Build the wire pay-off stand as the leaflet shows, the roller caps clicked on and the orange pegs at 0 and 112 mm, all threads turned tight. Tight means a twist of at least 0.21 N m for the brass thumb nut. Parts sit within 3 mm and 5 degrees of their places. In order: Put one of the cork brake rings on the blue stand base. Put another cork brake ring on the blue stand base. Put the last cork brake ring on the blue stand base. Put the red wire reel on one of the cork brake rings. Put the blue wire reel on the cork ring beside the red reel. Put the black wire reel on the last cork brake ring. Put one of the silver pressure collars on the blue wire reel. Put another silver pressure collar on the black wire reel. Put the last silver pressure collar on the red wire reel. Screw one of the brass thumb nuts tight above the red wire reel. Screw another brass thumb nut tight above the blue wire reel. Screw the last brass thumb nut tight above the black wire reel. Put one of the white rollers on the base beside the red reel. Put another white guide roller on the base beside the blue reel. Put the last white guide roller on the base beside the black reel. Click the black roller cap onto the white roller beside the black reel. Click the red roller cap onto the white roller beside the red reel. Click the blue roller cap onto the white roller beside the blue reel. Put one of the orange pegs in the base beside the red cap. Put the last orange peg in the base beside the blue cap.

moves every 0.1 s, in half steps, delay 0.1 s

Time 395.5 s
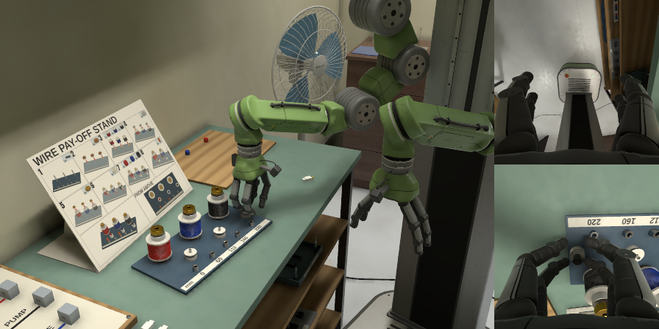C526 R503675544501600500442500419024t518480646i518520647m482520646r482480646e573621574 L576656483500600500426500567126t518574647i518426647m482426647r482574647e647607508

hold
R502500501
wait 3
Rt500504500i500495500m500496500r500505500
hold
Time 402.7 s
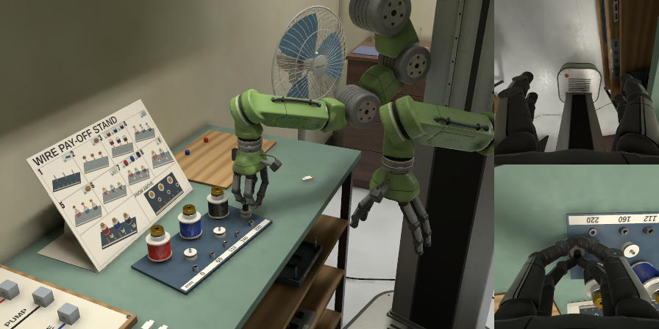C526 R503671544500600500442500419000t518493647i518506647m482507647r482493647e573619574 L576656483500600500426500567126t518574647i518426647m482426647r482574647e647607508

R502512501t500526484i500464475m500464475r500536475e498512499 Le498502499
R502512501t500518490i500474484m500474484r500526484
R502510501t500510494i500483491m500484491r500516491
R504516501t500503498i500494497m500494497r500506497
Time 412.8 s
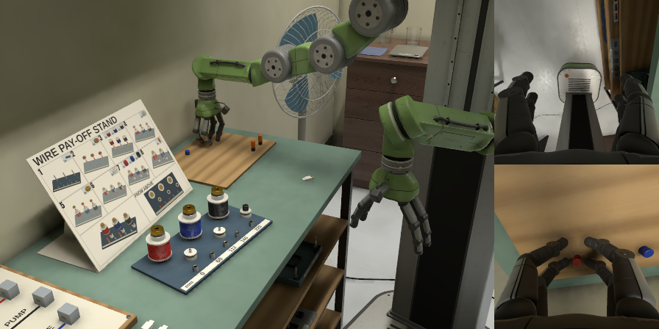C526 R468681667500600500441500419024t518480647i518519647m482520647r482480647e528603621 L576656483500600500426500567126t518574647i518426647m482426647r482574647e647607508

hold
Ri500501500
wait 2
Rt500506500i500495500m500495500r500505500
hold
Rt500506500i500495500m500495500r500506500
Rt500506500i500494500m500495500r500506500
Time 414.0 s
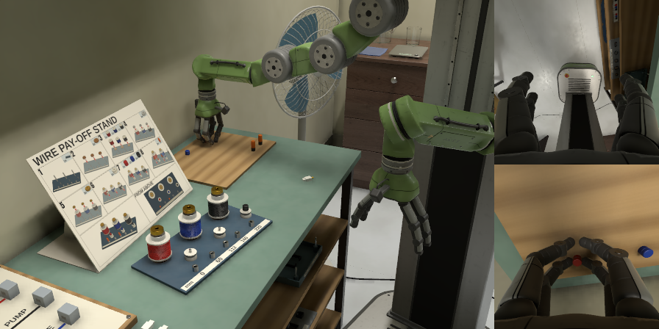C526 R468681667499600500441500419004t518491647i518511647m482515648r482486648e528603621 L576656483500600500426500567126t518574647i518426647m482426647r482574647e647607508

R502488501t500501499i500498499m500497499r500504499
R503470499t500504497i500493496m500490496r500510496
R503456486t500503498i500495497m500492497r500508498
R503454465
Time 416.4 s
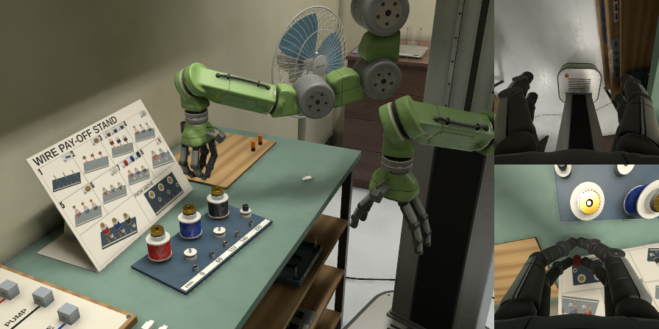C526 R469658559499600501441500419000t518494646i518507646m482514647r482487647e544611571 L576656483500600500426500567126t518574647i518426647m482426647r482574647e647607508

R505484392
R505484392e480484453
R504484389e479482451
R504482389e479476449
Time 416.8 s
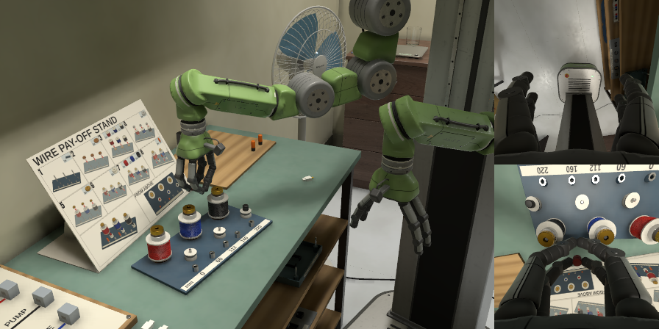C526 R470655532500600501441501419000t518494646i518507646m482514647r482487647e540606559 L576656483500600500426500567126t518574647i518426647m482426647r482574647e647608508

R505484392t500503499e478474446
R504488394e477474444
R503498408e481482449 Le498500499
R504514432
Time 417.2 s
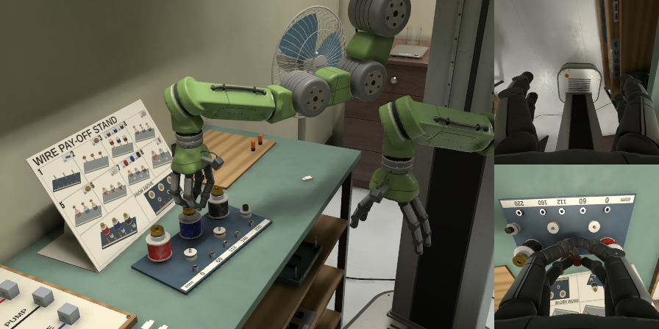C526 R470653508500600501441501419000t518494646i518507646m482514647r482487647e535600547 L576656483500600500426500567126t518574647i518426647m482426647r482574647e647608508

R504532457t500502499
R503544478
R501550490
R501552498
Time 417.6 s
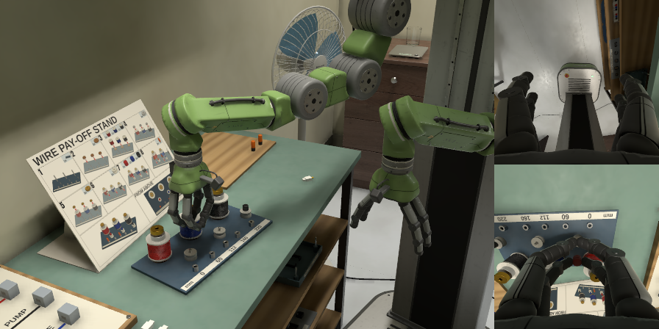C526 R471659500500600501441501419000t518494646i518507646m482514647r482487647e534601544 L576656483500600500426500567126t518574647i518426647m482426647r482574647e647608509

R502546501
R502538501
R502524501
R503510503
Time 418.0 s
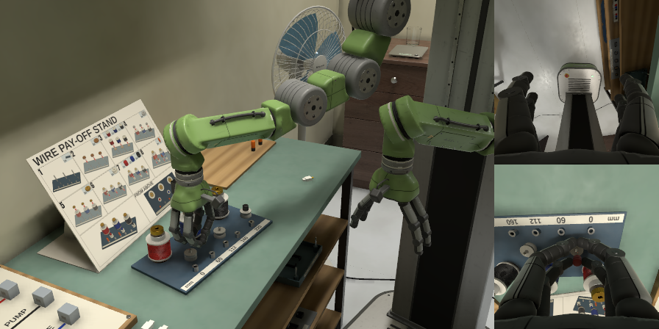C526 R470670499500600501441500419000t518494646i518507646m482514647r482487647e534605543 L576656483500600500426500567126t518574647i518426647m482426647r482574647e647608509

hold
hold
hold
hold
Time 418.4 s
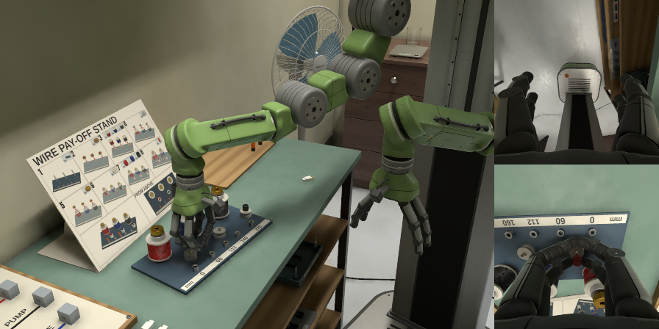C526 R471671499499600500441500419000t518494646i518507646m482514647r482487647e534606544 L576656483500600500426500567126t518574647i518426647m482426647r482574647e647608508

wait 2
R502508501
R502520501
R502520501
R502512501
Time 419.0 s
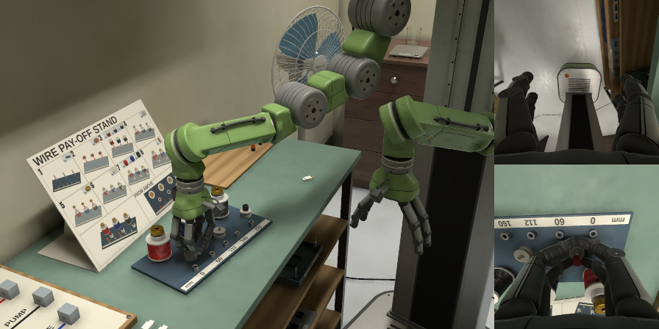C526 R471674499500600500441500419000t518494646i518507646m482514647r482487647e534606544 L576656483500600500426500567126t518574647i518426647m482426647r482574647e647608508

R502508501
R502506501
hold
R502500501
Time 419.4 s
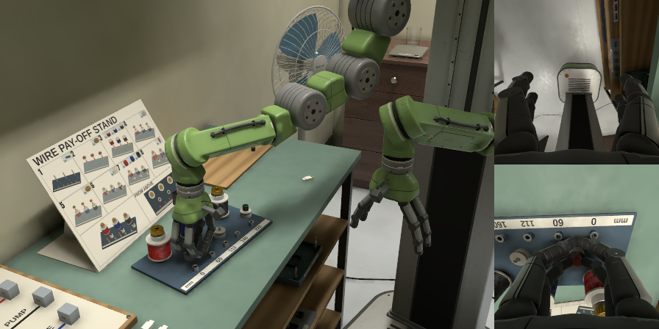C526 R470676499499600500441500419000t518494646i518507646m482514647r482487647e534607543 L576656483500600500426500567126t518574647i518426647m482426647r482574647e647608508

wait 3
Rt500499499i500500499m500496498r500504498
R502498501t500493500i500506500m500500499r500499499
Rt500489500i500510500m500503499r500496499
Rt500490501i500510501m500504500r500496500
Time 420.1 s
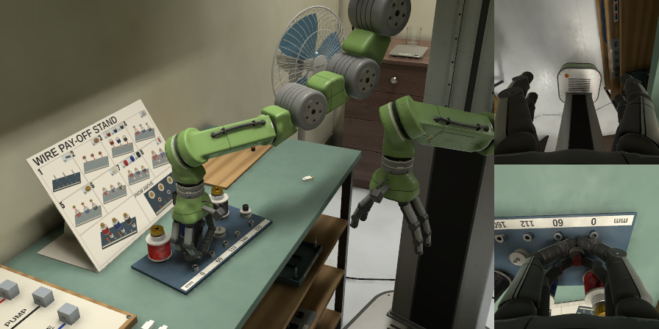C526 R470676499499600500441500419004t518490646i518510646m482515647r482485647e534607543 L576656483500600500426500567126t518574647i518426647m482426647r482574647e647608508

Rr500496500
Rr500498500
Ri500501500
R504496501
R504490501
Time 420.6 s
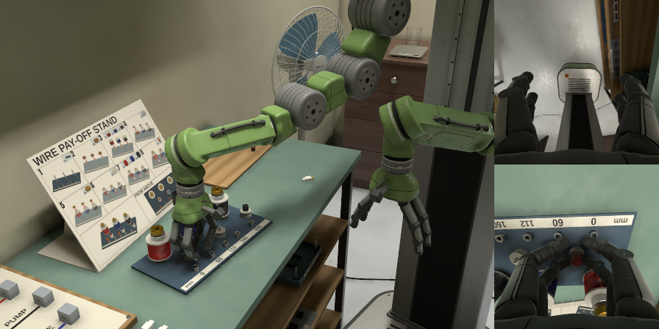C526 R470676499499600500441500419020t518482647i518518647m482518647r482482646e534607543 L576656483500600500426500567126t518574647i518426647m482426647r482574647e647608508

R502482501
R502478501
R504480501
R504486501501500498500
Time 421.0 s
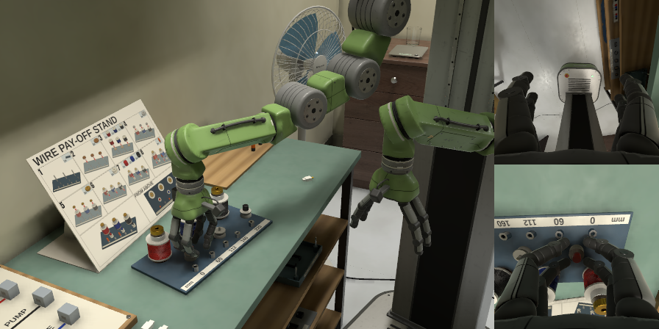C526 R470673499499600500441500419020t518482647i518518647m482518647r482482646e534606544 L576656483500600500426500567126t518574647i518426647m482426647r482574647e647608509

hold
hold
hold
Rt500503500i500497500m500497500r500502500
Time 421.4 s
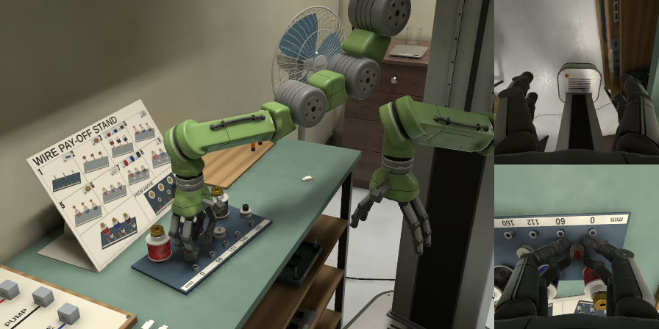C526 R471672499500600500441501419020t518482647i518518647m482518647r482482646e534605543 L576656483500600500426500567126t518574647i518426647m482426647r482574647e647608509

Rt500506500i500495500m500495500r500505500
R502500501i500495500
Rt500506500i500495500m500495500r500505500
Rt500506500i500495500m500495500r500505500
Rt500506500i500495500m500495500r500505500
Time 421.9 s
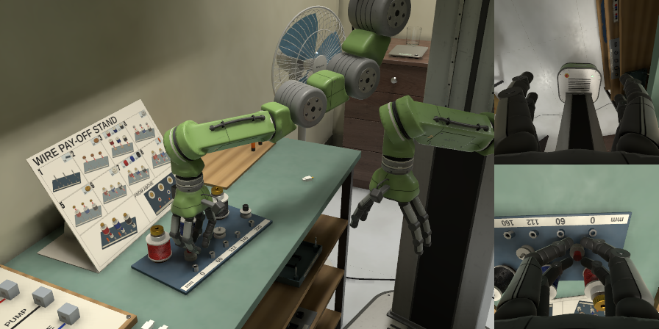C526 R471672500500600501441501419007t518490647i518512647m482513647r482487646e534605543 L576656483500600500426500567126t518574647i518426647m482426647r482574647e647608508

Rt500505500i500495500m500495500r500505500
Ri500495500m500495500r500505500
Ri500495500m500495500r500505500
Rt500505498i500494497m500495498r500504498
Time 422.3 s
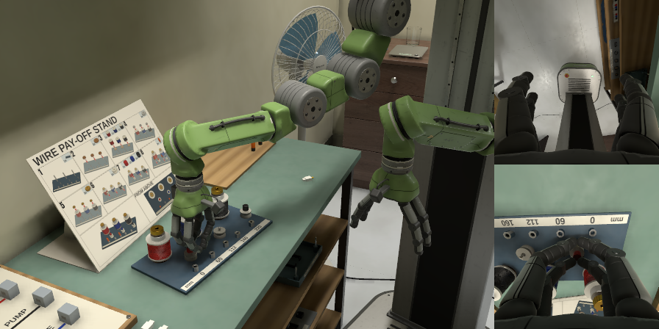C526 R470672499500600500441501419000t518494647i518508647m482507647r482492647e534605543 L576656483500600500426500567126t518574647i518426647m482426647r482574647e647608508

Rt500508496i500490495m500491496r500509496
R502500501t500505498i500494497m500495498r500505498
Ri500493497m500495498
R504504501
R504510501r500505498
